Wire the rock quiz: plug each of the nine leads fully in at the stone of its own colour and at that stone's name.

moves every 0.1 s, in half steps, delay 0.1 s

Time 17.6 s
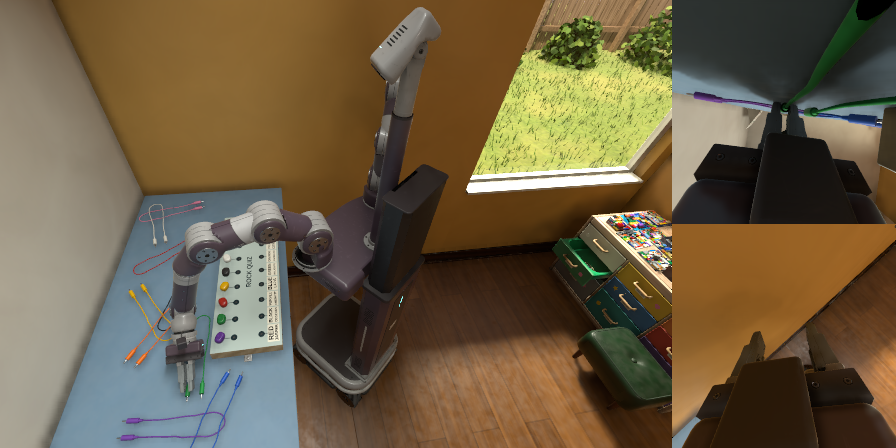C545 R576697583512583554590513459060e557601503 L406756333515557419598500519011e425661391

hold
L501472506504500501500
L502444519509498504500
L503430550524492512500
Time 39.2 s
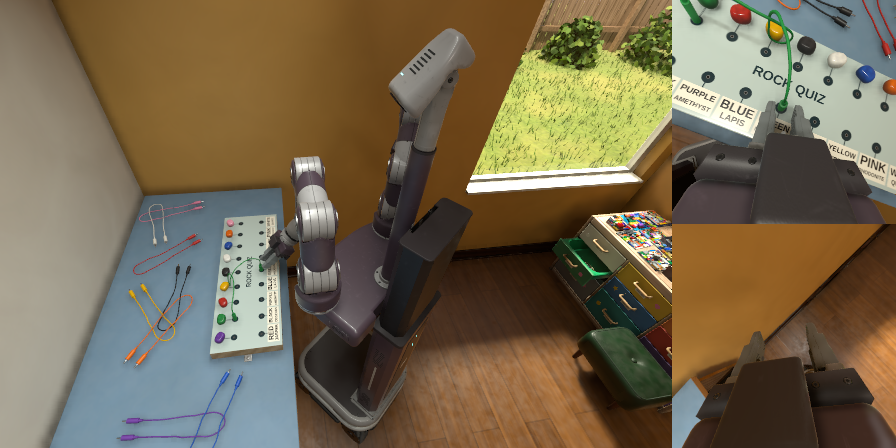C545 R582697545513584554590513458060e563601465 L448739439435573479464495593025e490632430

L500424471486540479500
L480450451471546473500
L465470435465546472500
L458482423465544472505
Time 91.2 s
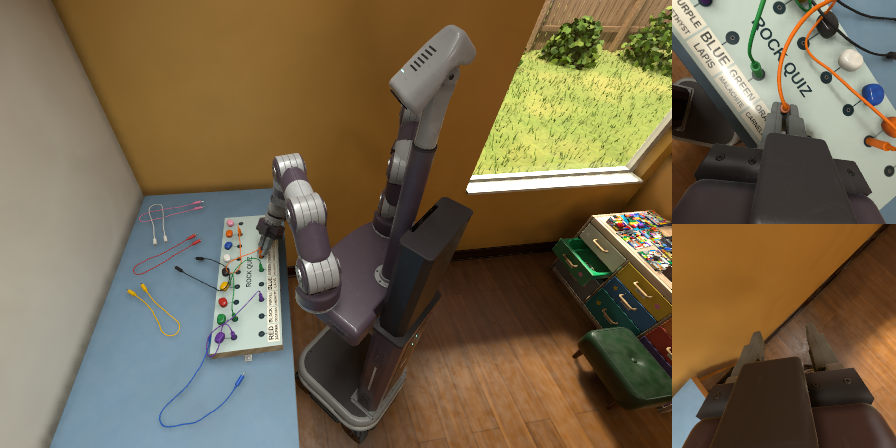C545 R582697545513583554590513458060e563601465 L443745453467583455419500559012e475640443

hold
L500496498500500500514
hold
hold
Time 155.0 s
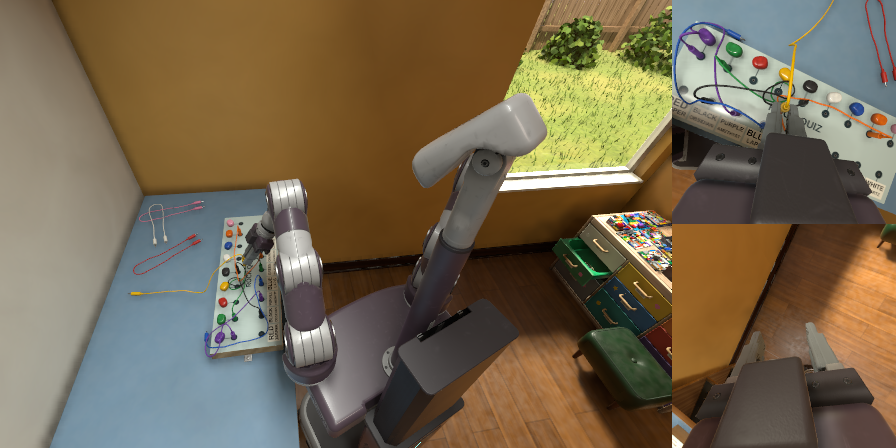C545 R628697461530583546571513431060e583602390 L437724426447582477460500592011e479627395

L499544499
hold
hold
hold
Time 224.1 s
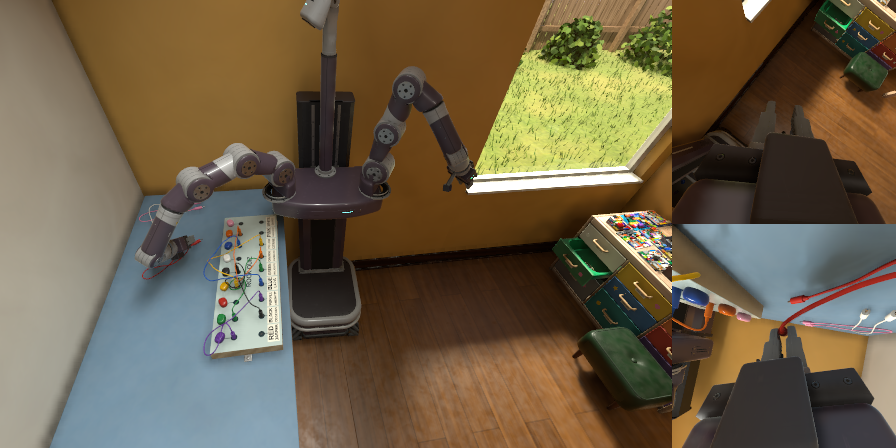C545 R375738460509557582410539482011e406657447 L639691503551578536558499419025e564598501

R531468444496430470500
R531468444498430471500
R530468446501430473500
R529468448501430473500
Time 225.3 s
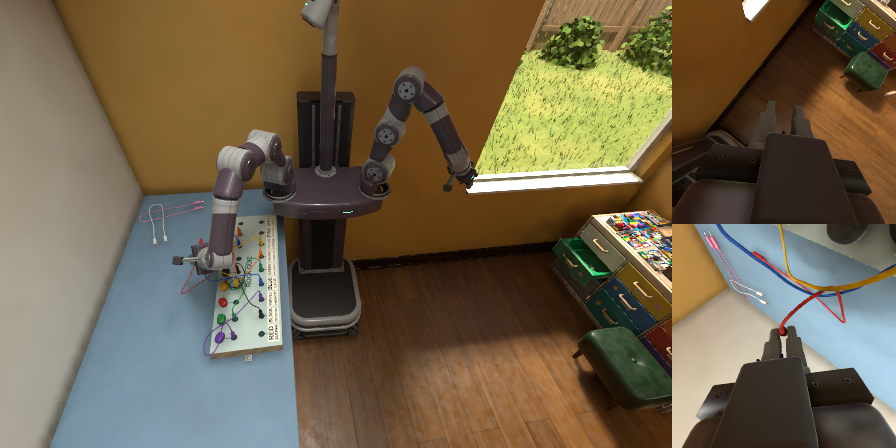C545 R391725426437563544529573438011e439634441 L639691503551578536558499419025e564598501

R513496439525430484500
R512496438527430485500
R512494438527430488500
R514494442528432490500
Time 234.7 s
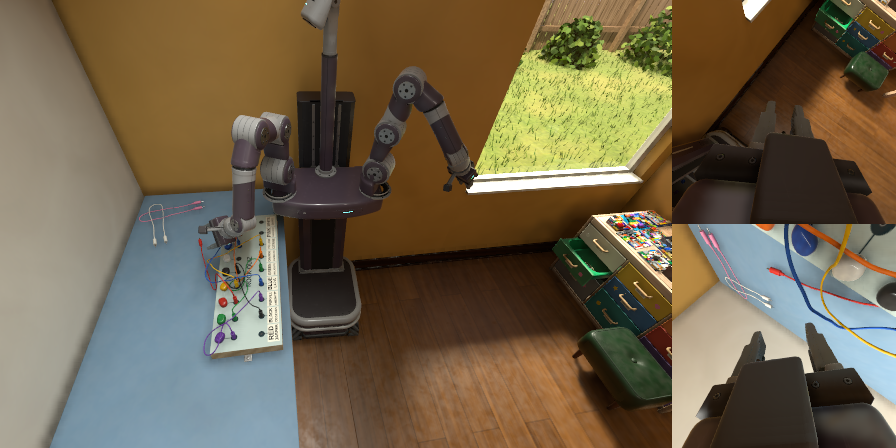C545 R395723452432565533525563426059e444625461 L639691503551578536558499419025e564598501

R461522545473568524500
R461522545474566527500
R462520543475564529500
R462520543475564532500
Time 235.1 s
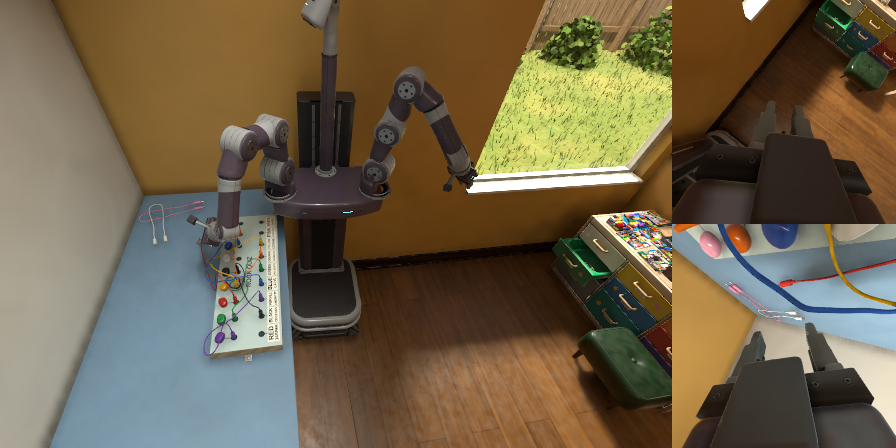C545 R387728462441562552474546415059e435632458 L639691503551578536558499419025e564598501

R462520543477564533500
R463520541476564535500
R466522536477562537500
R470528534481558538500
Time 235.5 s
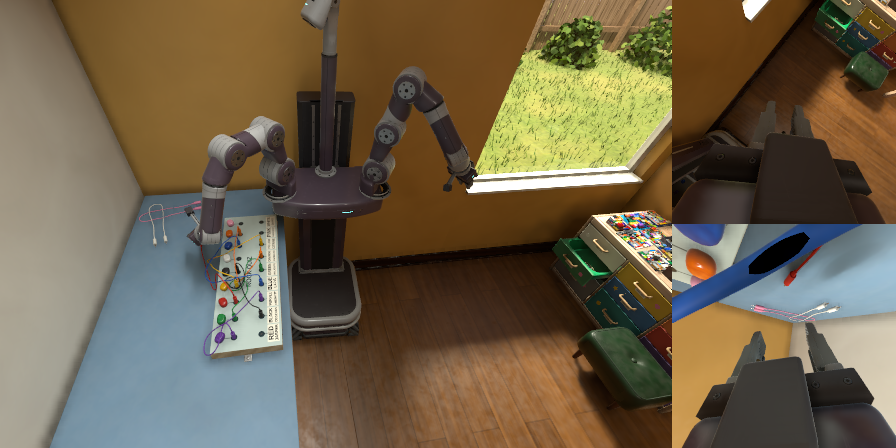C545 R379732470455560566429520433059e426639458 L639691503551578536558499419025e564598501

R477536526487548532500
R487540516494530519500
R494534506498516508500
R499516502
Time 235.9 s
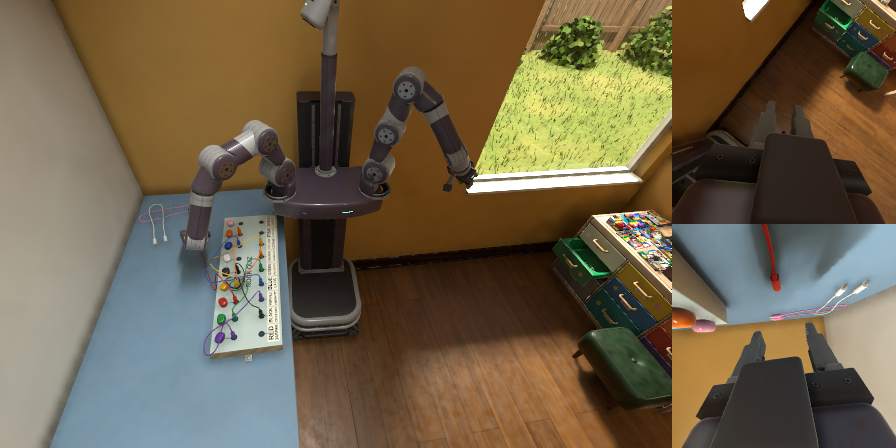C545 R375740475465557574410500457059e419648456 L639691503551578536558499419025e564598501

hold
hold
hold
R500500500
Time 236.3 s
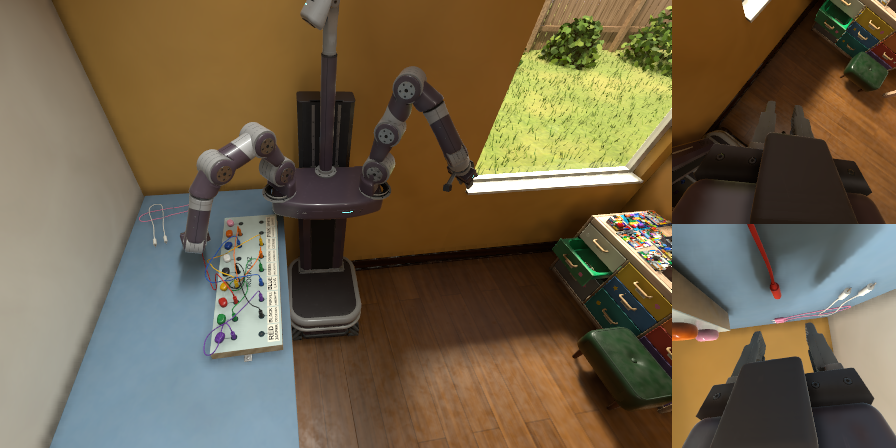C545 R375741475466557574409500458059e419648456 L639691503551578536558499419025e564598501

R499504502500500500469
R499520502
R500540504
R500550504
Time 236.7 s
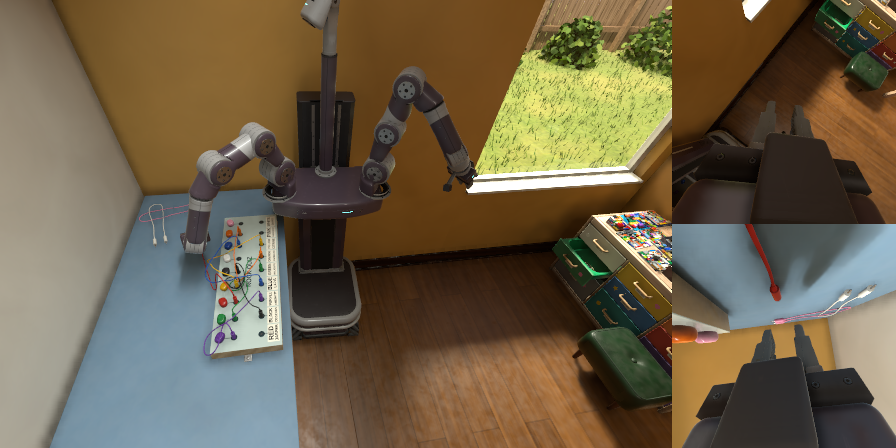C545 R375744475466557575409500458028e417652455 L639691503551578536558499419025e564598501

R499550502500502500500
R500540500
R502528501
R502518501
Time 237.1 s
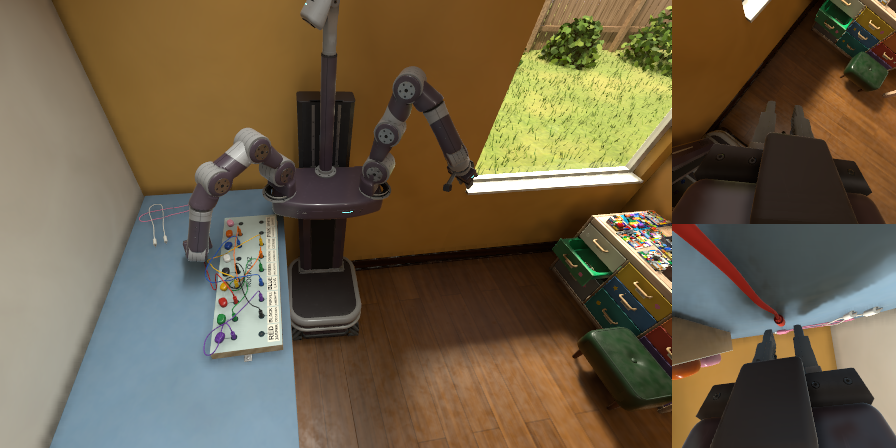C545 R374754476467557575409500459028e415660453 L639691503551578536558499419025e564598501

R502512501
R500508500
R500506500
R500504500
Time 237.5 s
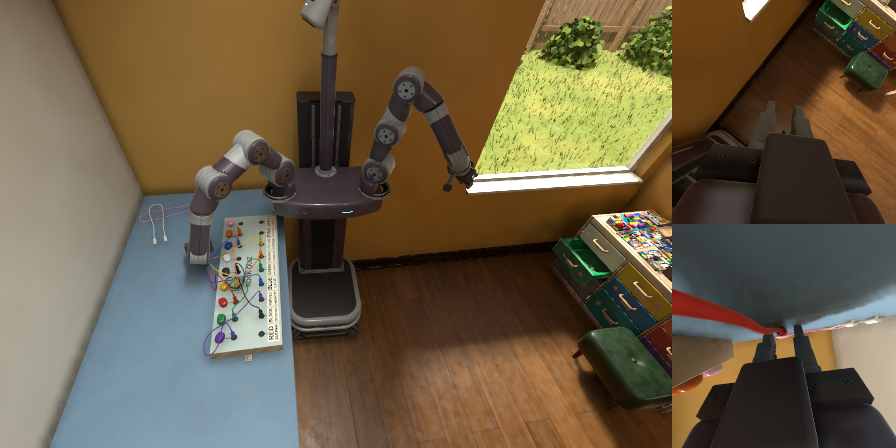C545 R375756476467557575409500459028e415661453 L639691503551578536558499419025e564598501

hold
hold
R500504500498500499472
hold
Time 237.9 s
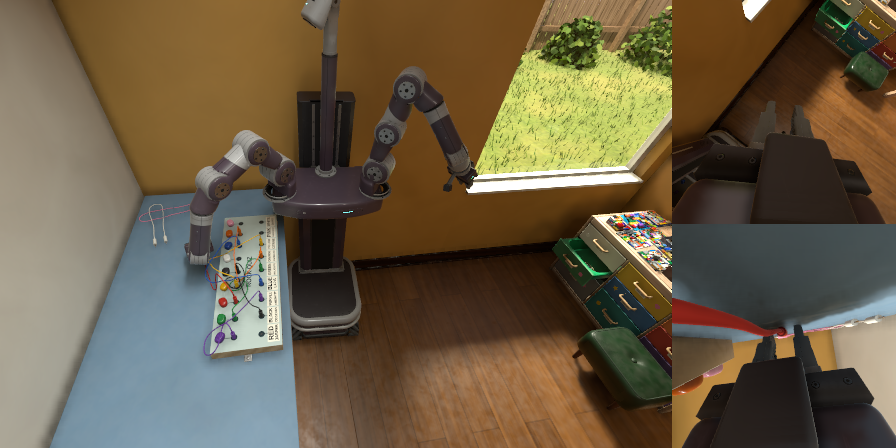C545 R375756476466557575409500459026e415662453 L639691503551578536558499419025e564598501

R499502502
hold
hold
hold
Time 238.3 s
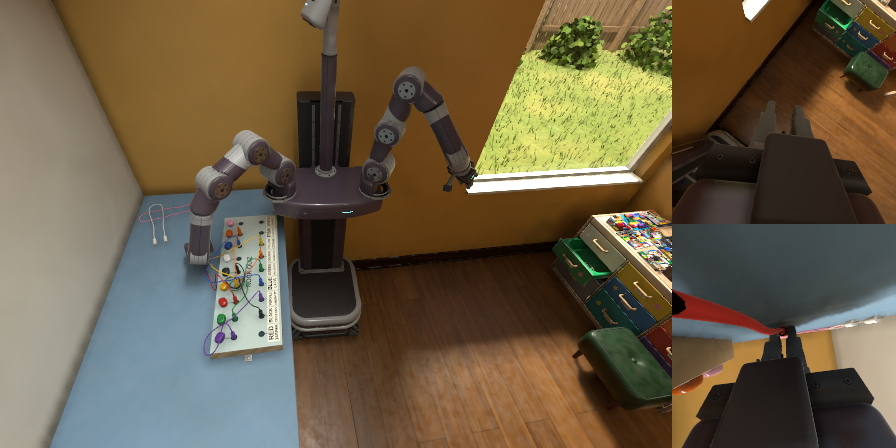C545 R375756475467557575409500459011e415661453 L639691503551578536558499419025e564598501

R503472499497496501500
R507442495499490497500
R520420477507474483500
R534416455516460468500
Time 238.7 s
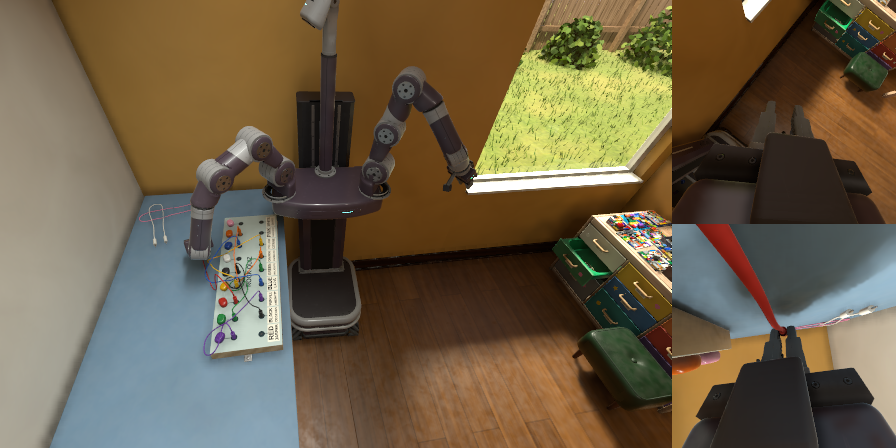C545 R376747473462558572413504451011e419652454 L639691503551578536558499419025e564598501

R545426436522450460500
R551442428525446459500
R553450422525442459500
R555452418525442459500
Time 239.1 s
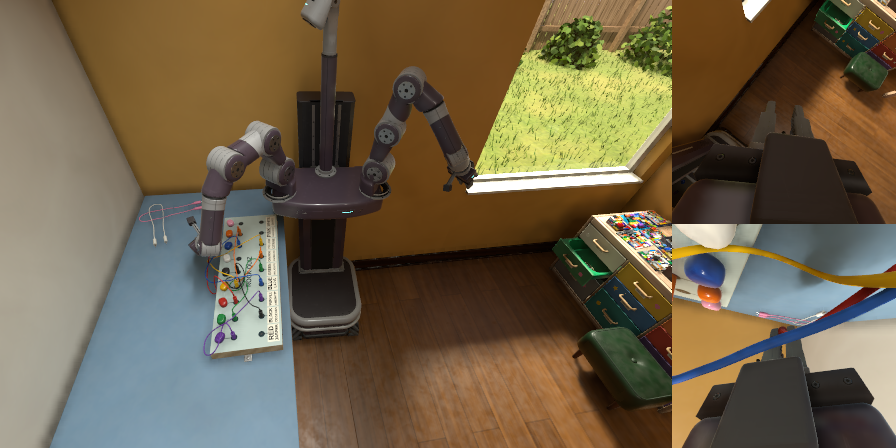C545 R386734459452559565443536426011e432640451 L639691503551578536558499419025e564598501

R556454416527440460500
R554458415526440462500
R553462413528440463500
R552466410528440463500
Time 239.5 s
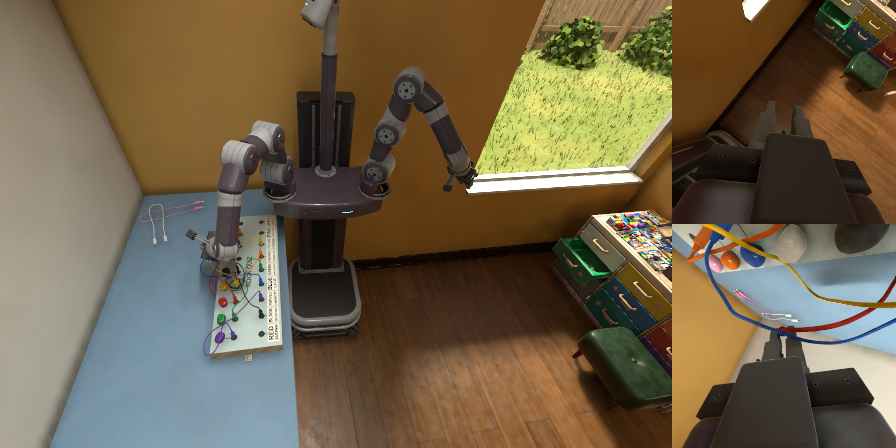C545 R398725441443562553491560420011e443633448 L639691503551578536558499419025e564598501

R553474408529440464500
R551482407528440465500
R551488405530438466500
R550490402530438466500
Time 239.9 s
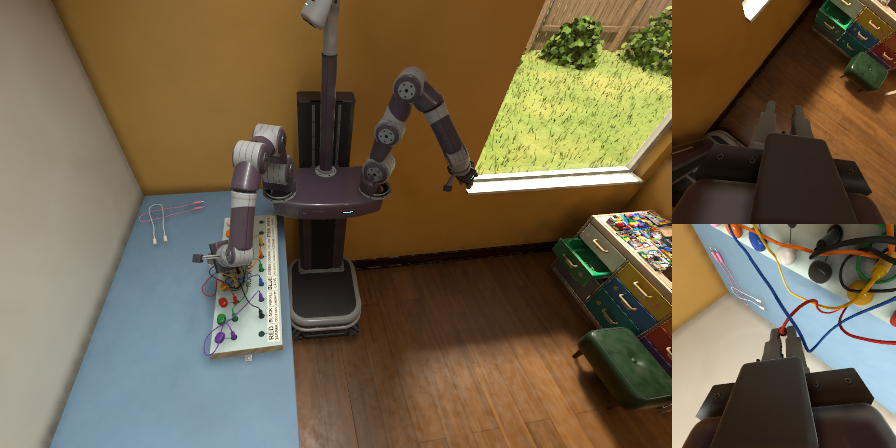C545 R407721424439566543533571437011e449631445 L639691503551578536558499419025e564598501

R551492400530438466500
R549492399529438468500
R549492399528436470500
R553492401527434472500
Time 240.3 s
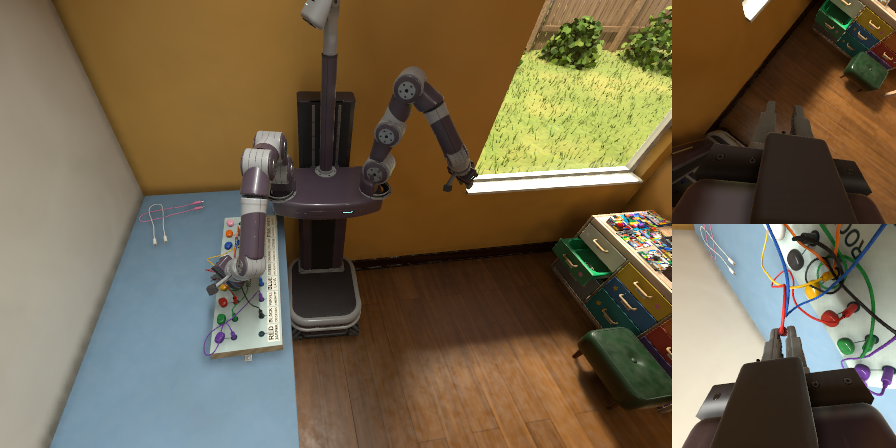C545 R419719400438573529572567483011e456634437 L639691503551578536558499419025e564598501

R556492412527434472500
R561494424530434475500
R567500441533434477500
R573502456535436478500
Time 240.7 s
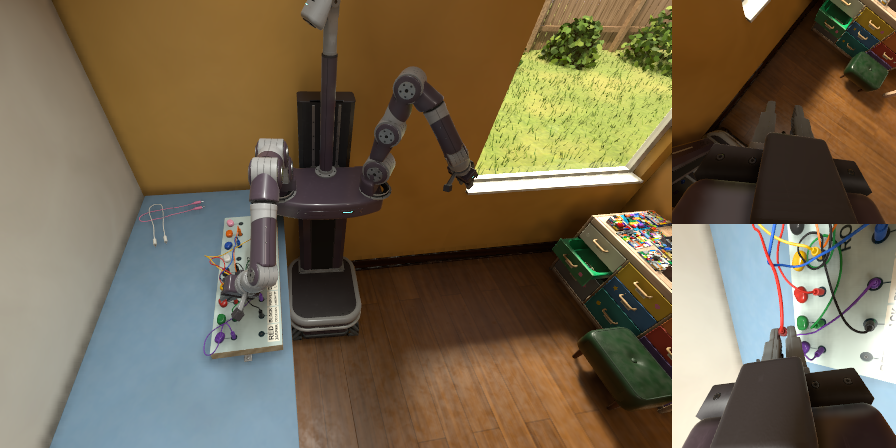C545 R430718385441578519580554526011e460636434 L639691503551578536558499419025e564598501

R574504466537436479500
R575508468536436481500
R571514471537438482500
R564526471541442484500
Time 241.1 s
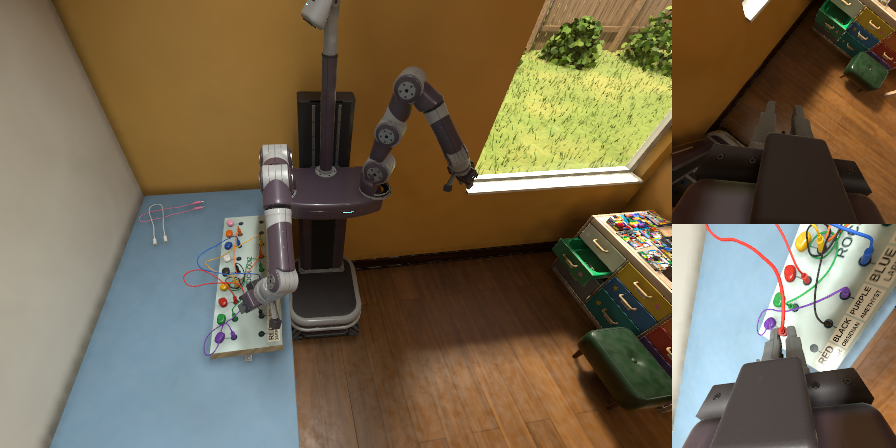C545 R447720377445582514559527576011e469641430 L639691503551578536558499419025e564598501

R548554476540452486500
R533578482535462490500
R517576491524478495500
R505558496513490498500
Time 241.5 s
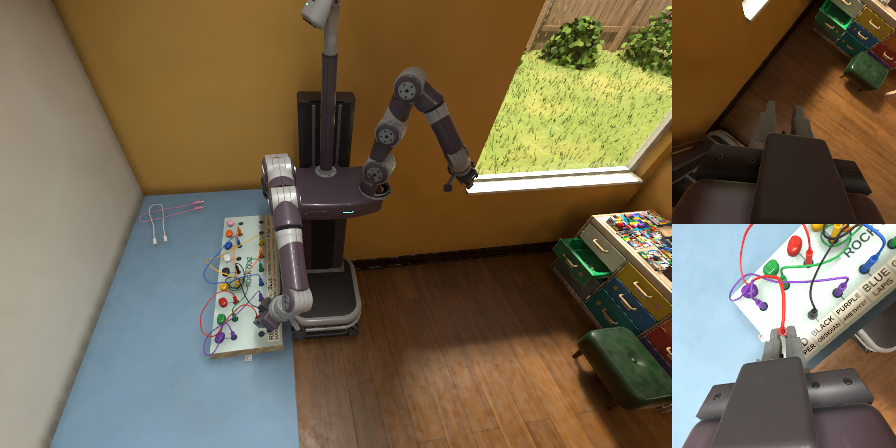C545 R455734373446582520537502593011e473657423 L639691503551578536558499419025e564598501

R500530500
R499510502500500500500
hold
hold
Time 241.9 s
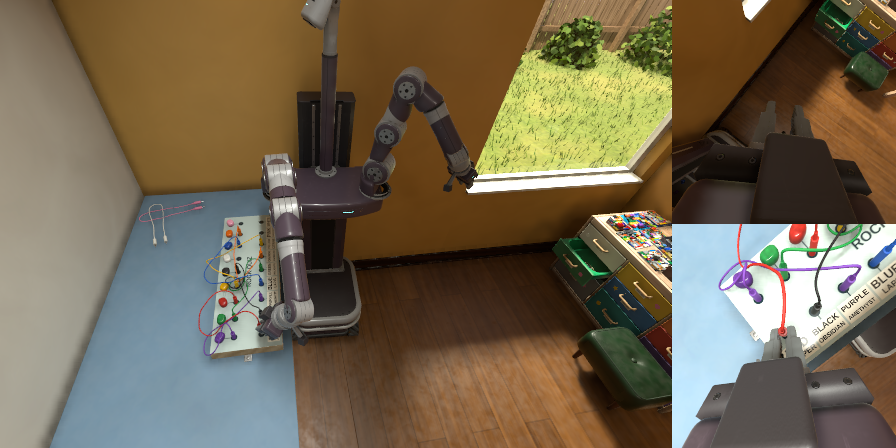C545 R455738373446582521536500593011e474662422 L639691503551578536558499419025e564598501

R499508502499500497500
R498518503498500495500
R498520503
R499514502
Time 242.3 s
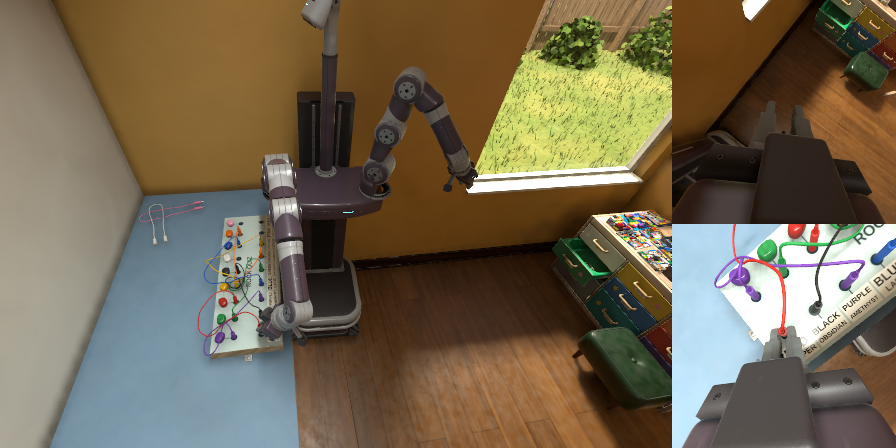C545 R455741373448583520536500593011e473662422 L639691503551578536558499419025e564598501

R499510502
R499510502
R499510502
R498510503
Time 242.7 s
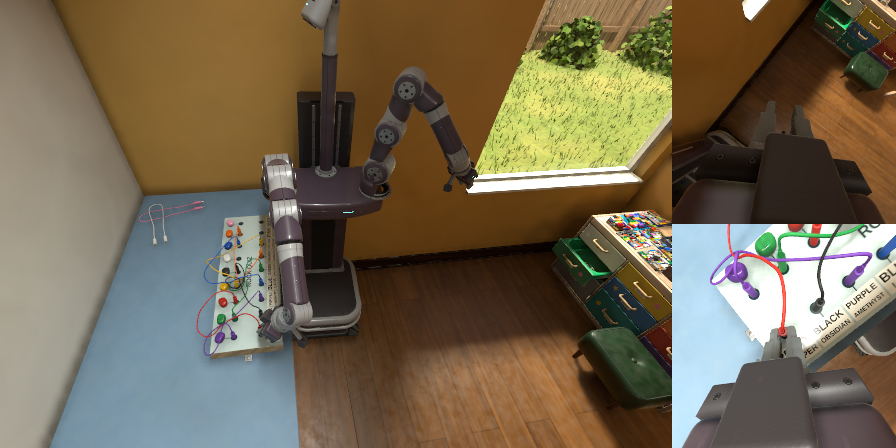C545 R455743373448583520536500593011e473664421 L639691503551578536558499419025e564598501

hold
hold
hold
hold
R499510502
